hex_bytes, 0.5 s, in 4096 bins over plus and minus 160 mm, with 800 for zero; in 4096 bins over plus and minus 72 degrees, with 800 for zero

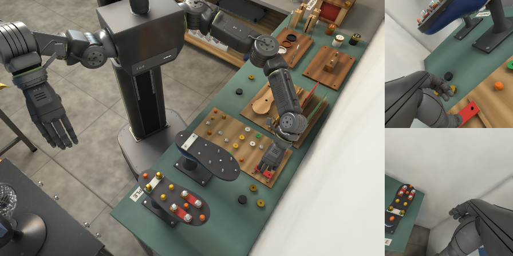R -284 538 362, 0 100 0, 52 0 -85, 81, tips 13 -10 103, 18 89 104, 3 90 105, -11 90 102, -24 88 86. L 285 943 464, 0 100 0, 59 0 81, 32, tips 13 -17 104, 20 -61 105, 5 -62 105, -8 -33 56, -18 -33 50. Base. Camera 1015, 1 83 55, 100 -2 0

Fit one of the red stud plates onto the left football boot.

80080080080080080000080080080080080080080080080080080080080080080080280383E8008008009C1800800800800800800800800800800800800800800800800800800
